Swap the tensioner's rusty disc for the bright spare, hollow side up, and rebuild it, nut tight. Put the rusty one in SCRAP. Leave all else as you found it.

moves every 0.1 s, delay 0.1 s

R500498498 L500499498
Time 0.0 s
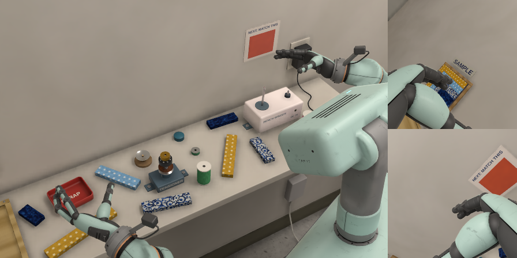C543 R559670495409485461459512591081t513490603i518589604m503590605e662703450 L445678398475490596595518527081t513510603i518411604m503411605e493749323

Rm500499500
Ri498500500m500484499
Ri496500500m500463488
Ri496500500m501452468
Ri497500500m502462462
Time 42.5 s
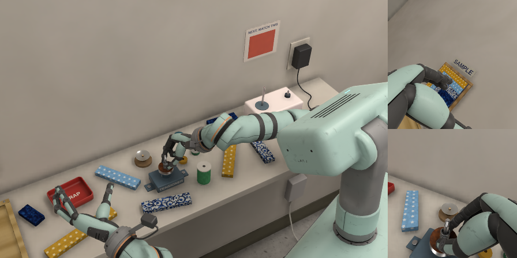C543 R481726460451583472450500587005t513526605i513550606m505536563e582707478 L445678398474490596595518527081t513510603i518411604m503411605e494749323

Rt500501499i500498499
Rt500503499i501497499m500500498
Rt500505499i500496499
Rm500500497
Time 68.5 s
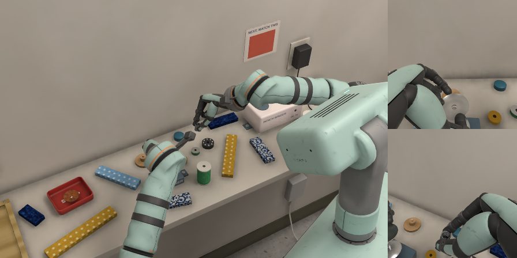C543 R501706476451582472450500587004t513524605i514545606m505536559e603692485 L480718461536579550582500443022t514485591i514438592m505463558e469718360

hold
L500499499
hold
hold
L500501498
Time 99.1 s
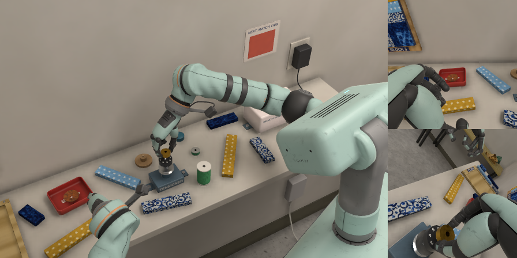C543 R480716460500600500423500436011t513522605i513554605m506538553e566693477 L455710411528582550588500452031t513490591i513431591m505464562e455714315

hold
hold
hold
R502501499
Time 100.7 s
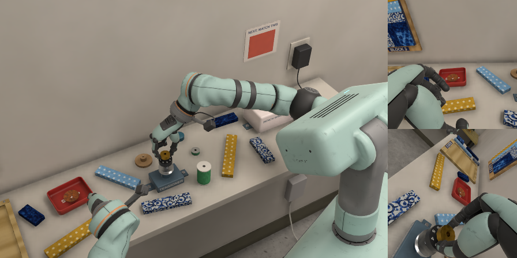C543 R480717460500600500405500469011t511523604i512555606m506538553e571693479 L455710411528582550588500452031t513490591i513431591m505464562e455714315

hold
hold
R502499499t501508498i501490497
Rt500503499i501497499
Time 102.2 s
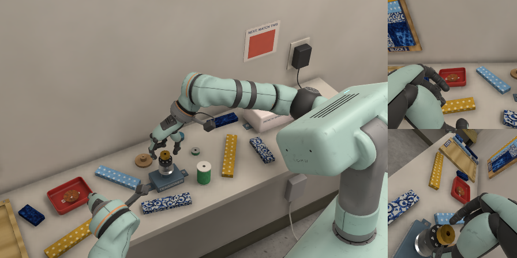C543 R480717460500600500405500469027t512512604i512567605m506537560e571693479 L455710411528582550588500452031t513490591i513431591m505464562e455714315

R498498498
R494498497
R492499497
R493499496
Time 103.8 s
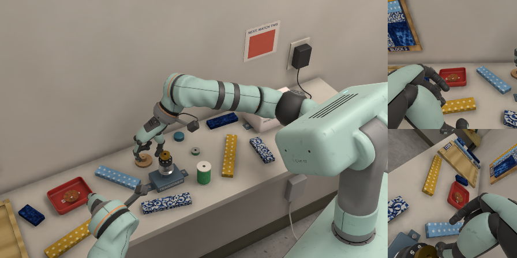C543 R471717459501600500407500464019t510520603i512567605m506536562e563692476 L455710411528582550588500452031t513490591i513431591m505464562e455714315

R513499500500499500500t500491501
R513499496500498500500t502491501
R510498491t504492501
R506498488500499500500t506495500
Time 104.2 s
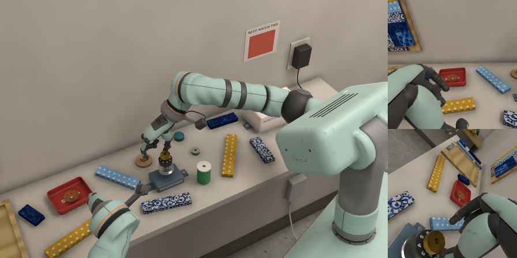C543 R476717459500600500408500461028t507511604i512567605m506536562e567693478 L455710411528582550588500452031t513490591i513431591m505464562e455714315

R501498487500499500500t507498500
R497498488500498500500t507502500
R493499491t506505500
R490499495500499500500t503507500
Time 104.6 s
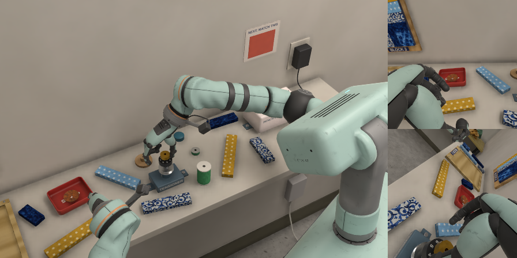C543 R476717455500600500409500459034t514505604i512567605m506536562e565693477 L455710411527582550588500452031t513490591i513431591m505464562e455714315

R489499499500498500500t500508500
R490499504t497509500
R494499509500499500500t494507500
R498499512500498500500t493505500
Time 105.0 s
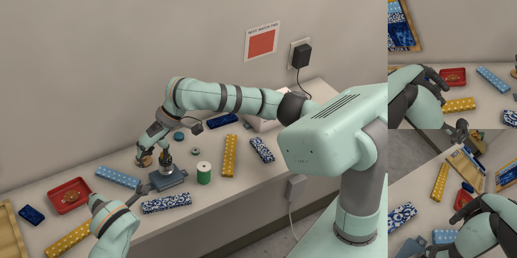C543 R471717454500600500409500458026t521513604i512567605m506536562e561692475 L455710411528582550588500452031t513490591i513431591m505464562e455714315

R503499513t491500500
R508500512500498501500t492496501
R512500509t493492501
R515499504500499500500t497490501
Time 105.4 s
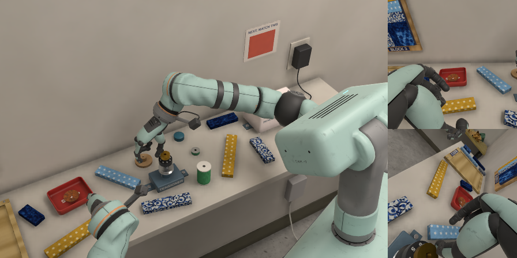C543 R472717459500600500411500455018t510521604i512567605m506536562e563692476 L455710411528582550588500452031t512490591i513431591m505464562e455714315

R514499497500498500500t500489501
R512499492t503491501
R508498489500499500500t506494500
R503498488500498500500t507498500
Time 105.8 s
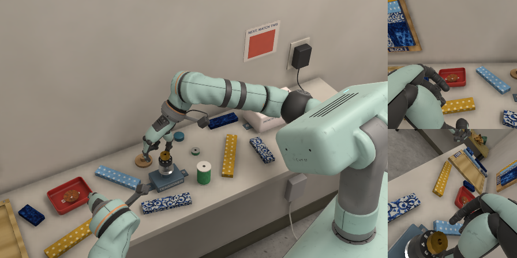C543 R477718458500600500412500453031t506508604i512567605m506536562e566693477 L455710411528582550588500452031t513490591i513431591m505464562e455714315

R498499488t507501500
R494499490500499500500t506504500
R490499494500499500500t504507500
R489499498500498500500t501509500
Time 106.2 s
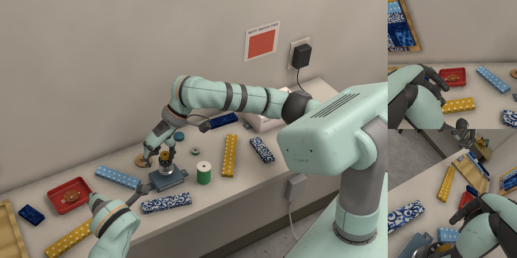C543 R475718453500600500413500451035t515504604i512567605m506536562e563693476 L455710411527582550588500452031t513490591i513431591m505464562e455714315

R490498503t498510500
R492499508500498500500t495508500
R496499512t493505500
R501499513501498500500t491501500
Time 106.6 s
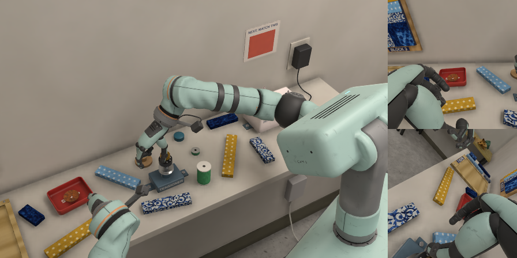C543 R471718454500600499414500449022t519517604i512567605m506536562e560692474 L455710411528582550588500452031t513490591i513431591m505464562e455714315

R507499512t491497500
R512499509500498501500t493493501
R514499505500498501500t497490501
R515499500t500489501
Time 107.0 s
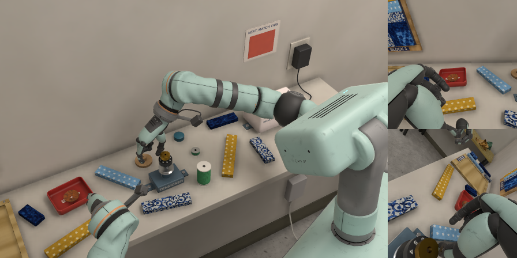C543 R473718459500600500415500447020t508519604i512567605m506536562e563693475 L455710411528582550588500452031t513490591i513431591m505464562e455714315

R513499494500499500500t503490501e506506502
R509498490500498500500t506493500
R503499487t507497500
R499499487500499500500t507501500
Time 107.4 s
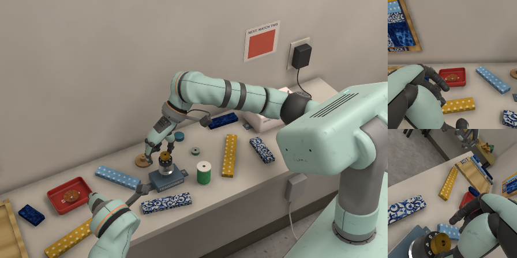C543 R477718456500600500416500445033t508506604i512567605m506536562e565694476 L455710411528582550588500452031t513490591i513431591m505464562e455714315

R495498490500498500500t506504500
R491498493t504507500
R489499497500499500500t501509500
R489499502500498500500t498510500
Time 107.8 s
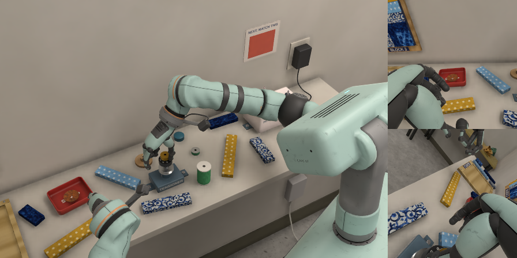C543 R475718452500600500418500443034t518505604i512567605m506536562e561694474 L455710411527582550588500452031t513490591i513431591m505464562e455714315

R492499508t495508500
R495499512500498500500t493505500
R501500513t491501500
R506500513t491497501
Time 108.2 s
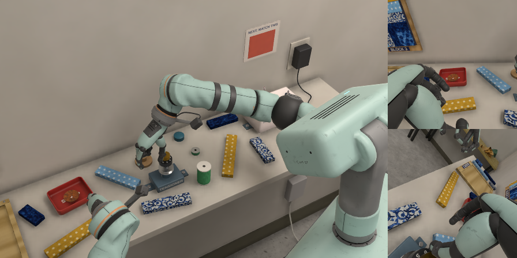C543 R471718455500600500419500441020t517519604i512567605m506536562e559693473 L455710411528582550588500452031t513490591i513431591m505464562e455714315

R511499510500498501500t493493501
R514499506t496490501
R515499500500498500500t500489501
R513499496t503490501
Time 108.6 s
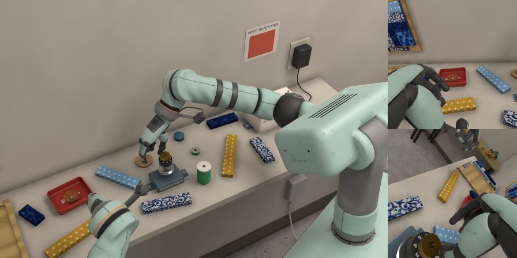C543 R475718459500600500420500439023t506516604i512567605m506536562e562694475 L455710411528582550588500452031t513490591i513431591m505464562e455714315

R508499496t506493501
Rt507497500
Rt507500500
Rt505502500
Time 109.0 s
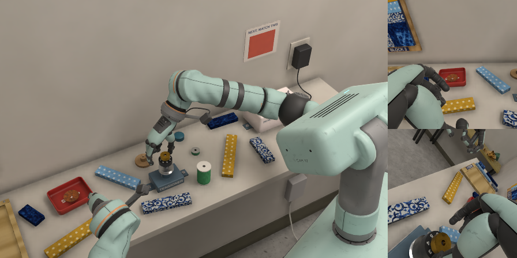C543 R477718457500600500421500439032t511507605i512567605m506536562e564694476 L455710411528582550588500452031t513490591i513431591m505464562e455714315

Rt503504500
Rt502505500
R502498496t501505500
R503498492t500505500
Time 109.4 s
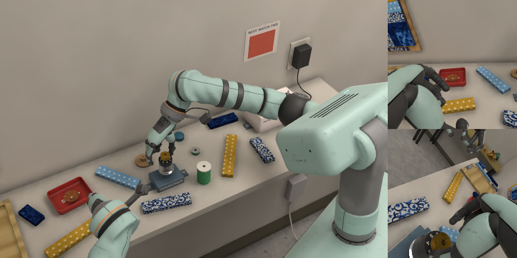C543 R477718457500600500421500439031t514508605i512567605m506536562e564694476 L455710411528582550588500452031t513490591i513431591m505464562e455714315

R502499489t500506499
R498499488t500507499
R494498490t500508499
R490498493t500509500
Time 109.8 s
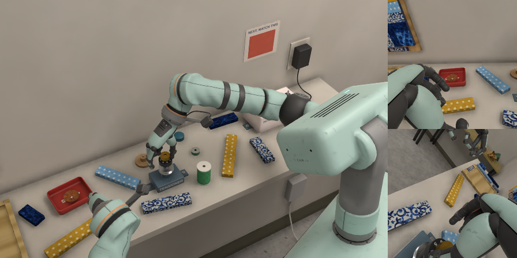C543 R477718453500600500421500439032t515507604i512567605m506536562e563694475 L455710411527582550588500452031t513490591i513431591m505464562e455714315

R488498497t498510500
R488498501t495511499
R490499506t492512499
R493499510t491511499
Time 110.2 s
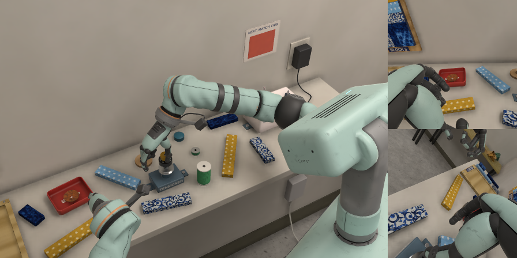C543 R473718452500600499421500439028t522511604i512567605m506536562e559694473 L455710411527582550588500452031t513490591i513431591m505464562e455714315

R497499513t489506500
R503500513t490499500
R509499510t493496500
R513497505t495494500
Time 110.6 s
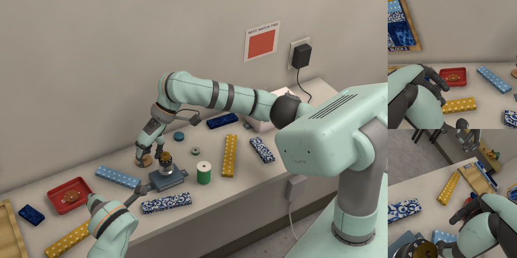C543 R472718458500600499421500439018t510521603i512567605m506536562e560693474 L455710411528582550588500452031t512490591i513431591m505464562e455714315

R513498500t499493501
R512498496t501493501
R511498497t505492501
R512498501t508492502
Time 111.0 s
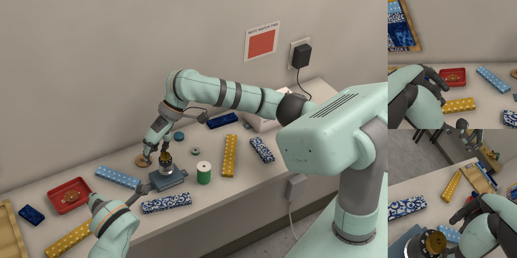C543 R476718458500600500421500439023t502516603i512567605m506536562e564694476 L455710411528582550588500452031t513490591i513431591m505464562e455714315

R511498504t510496501
R508498504t506499501
R504498503t503502500
R502499501
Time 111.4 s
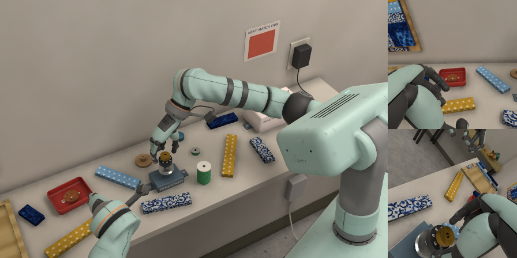C543 R480718460500600500421500439029t513510605i512567605m506536562e567694477 L455710411527582550588500452031t513490591i513431591m505464562e455714315

R501499500
hold
hold
Rt500505500i501495500
hold
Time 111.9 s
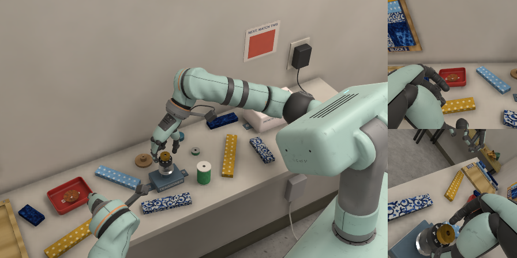C543 R480718460500600500421500439027t513512605i512567605m506536562e567694477 L455710411528582550588500452031t513490591i513431591m505464562e455714315

Ri500495500
Rt500504500i500495500
Rt500504500
Rt500504500i500496500
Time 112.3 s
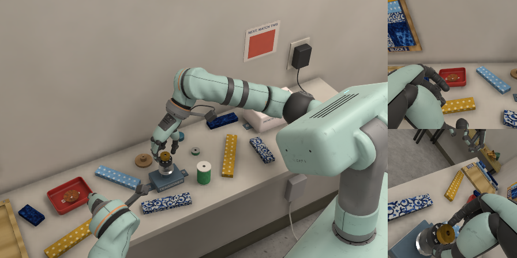C543 R480718460500600500421500439019t513517605i513561605m506536562e567694477 L455710411528582550588500452031t513490591i513431591m505464562e455714315

Rt500505500i500496500
Rt500505500i500496500
Rt500505500i500498500
Rt500505500i500501500
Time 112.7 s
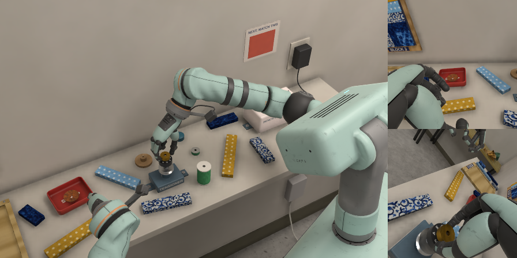C543 R480718460500600500421500439012t513522605i513557605m506536562e567694477 L455710411528582550588500452031t513490591i513431591m505464562e455714315

Rt499500500i500499500
Rt500506498i501492498
Rt501511496i502486496m500500498
Rt501516495i502482495m500500497
R501498499501504500500
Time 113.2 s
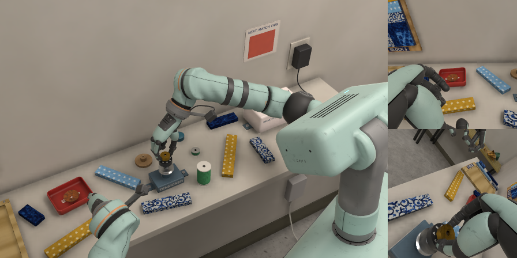C543 R480718460500600500421500439009t513524604i513556605m506536561e567694477 L455710411528582550588500452031t513490591i513431591m505464562e455714315

R502498499501512500500i502484495m500500497
R502498500500522500500m500500497
R501498500500532500500t502515495
R501498500500537500500t504515495i502485495m500500497e509497504
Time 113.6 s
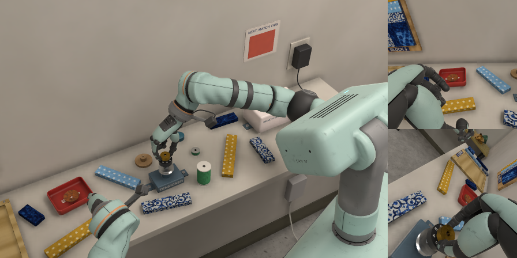C543 R480718460501600500406501466009t510524604i513555605m506536557e571693479 L455710411528582550588500452031t513490591i513431591m505464562e455714315

R502498500500539501500
R502498501500540500500
R501498501500540500500t507515495m500500498
R501498500500535500500
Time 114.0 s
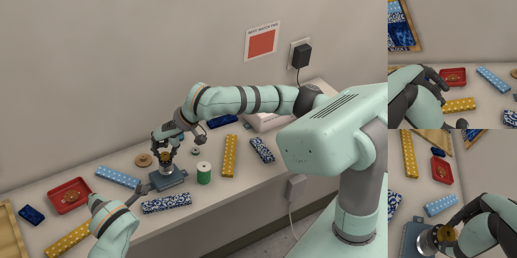C543 R480718460500600500403500524009t508524604i514555605m506536555e571690480 L455710411528582550588500452031t513490591i513431591m505464562e455714315

R502498500500527500500
R502498500501518500500t510516495m500501499
hold
hold
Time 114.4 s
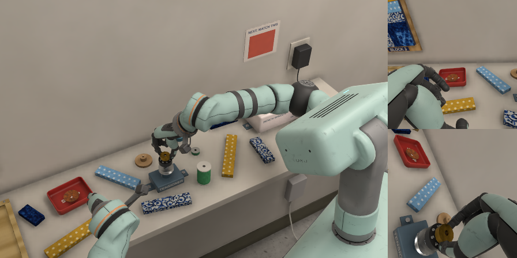C543 R480718461500600501413500550008t510525604i513554605m506537553e568687479 L455710412528582550588500452031t513490591i513431591m505464562e455714315

R500498497499500500500
hold
hold
R500498497500507500500
R500498497500514500500t509515496i501487496
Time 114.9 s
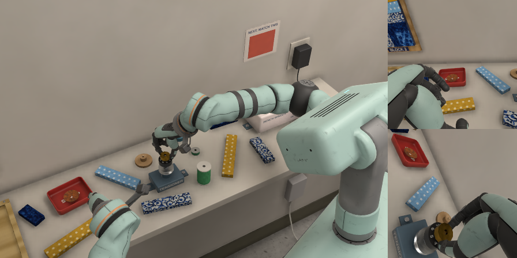C543 R480718461500600500416500554008t510525604i513554605m506537553e567686479 L455710411527582550588500452031t513490591i513431591m505464562e455714315

R500498496500517500500
R500498496500516500500
R499498496500510500500t511515495
R499498496
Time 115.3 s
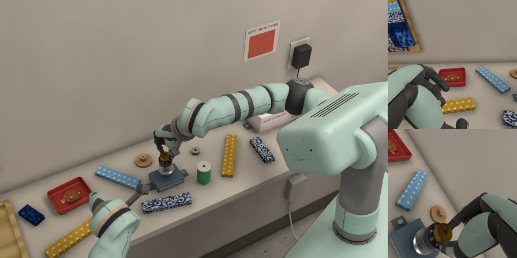C543 R481718461500600501429499570008t508525604i513554605m506537553e564684478 L455710411527582550588500452031t513490591i513431591m505464562e455714315

hold
hold
R500498498500500500500
hold
hold
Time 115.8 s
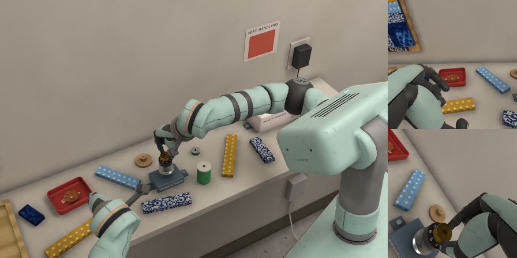C543 R481718461500600501429499571007t510525604i513553605m506537553e564684478 L455710411527582550588500452031t513490591i513431591m505464562e455714315

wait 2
Rt510514496i501490497
Rt508511497i501493498
R497498495t502504499i500497499
R497497494499500500500t500499500i500501500
Ri500501500
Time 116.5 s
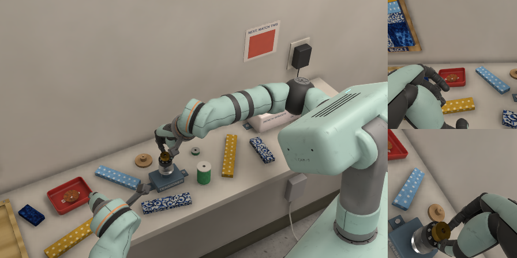C543 R481718461500600501429499571008t510525604i513553605m506537553e564684478 L455710411527582550588500452031t513490591i513431591m505464562e455714315

Rt502498500i500501500
Rt503498500i500501500
R500498496t504495500i500505500m500500501
Rt504491500i500510500m500499505
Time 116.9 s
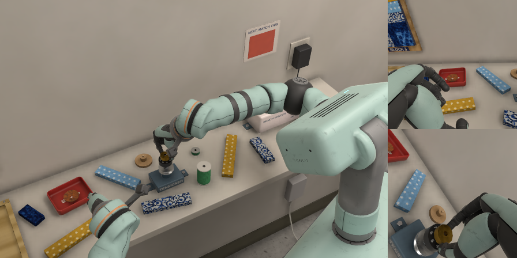C543 R480718460500600501430499571013t510521604i512556605m506537553e563684477 L455710411528582550588500452031t513490591i513431591m505464562e455714315

Ri501511500m500499506
Rt501495500i500506500m500499506
Rm500500505
Ri500499500
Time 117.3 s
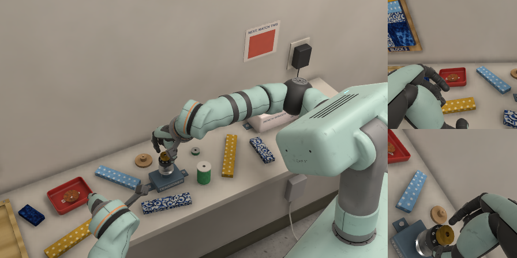C543 R480718460500600500429499571025t513514604i513566605m506536559e563684477 L455710411528582550588500452031t513490591i513431591m505464562e455714315

hold
hold
R502491500t500497500i500503500
R504483500499500500500t500495500i500505500
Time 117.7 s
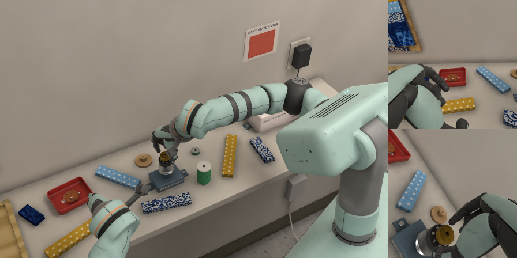C543 R480716460500600500429499571025t512513604i513566605m506536562e563683478 L455710411528582550588500452031t513490591i513431591m505464562e455714315

R513477502497502503500
R523473505496503506500
R535473509494505509500
R543476511492506510500
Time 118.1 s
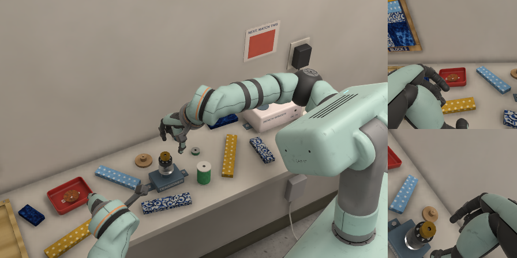C543 R489706462491599495433498574032t512509604i513570605m506536562e574678482 L455710411528582550588500452031t512490591i513431591m505464562e455714315

R544480511491505510500
R539482510492505510500
R529486507494504507500
R518491504496503504500
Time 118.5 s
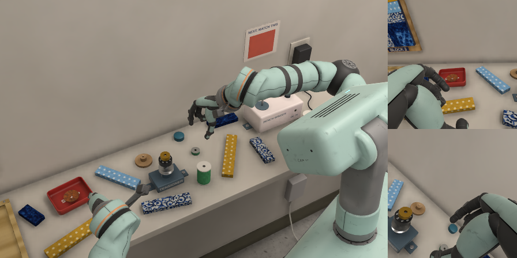C543 R505699466476596485439498579032t512509604i513570605m506536562e595675486 L455710411528582550588500452031t513490591i513431591m505464562e455714315

R509495501
hold
hold
hold
